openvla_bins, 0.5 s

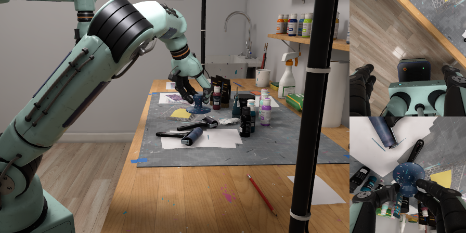R 84 -67 1099, 35 72 59, -71 -20 67, 33, tips 0 -28 176, 15 28 178, -15 26 178. L -308 -164 1152, 1 96 29, 71 20 -68, 152, tips 0 92 177, 15 -91 178, -15 -91 178. Camera 370, -1 -96 -29

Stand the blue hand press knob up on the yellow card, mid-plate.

103 110 216 128 105 121 30 128 128 128 128 128 128 128 128 128 128 128 128 128 128 128 255 128 128 128 128 128 128 128 128 128
